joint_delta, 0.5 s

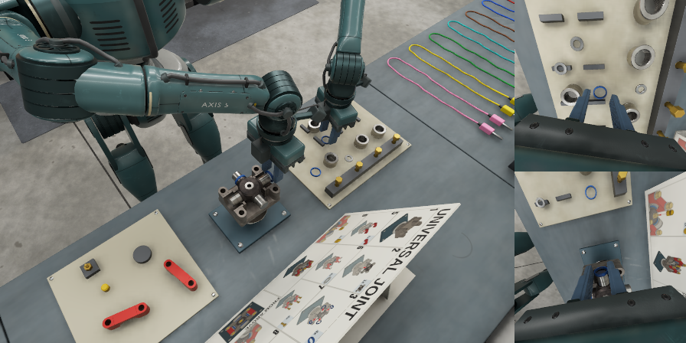R joints 106 -3 -114 72 113 -73 -22, 476 64 125, 1 -1 -100, 100 1 1, 26. L joints 101 57 -124 106 -91 65 121, 430 298 31, 0 0 -100, 96 -27 0, 36. Torso joints 431. Base. Camera 761 -211 716, -43 35 -83, 62 78 1

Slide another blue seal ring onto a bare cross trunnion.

R502514499516496502502496 L481493497491489483504500
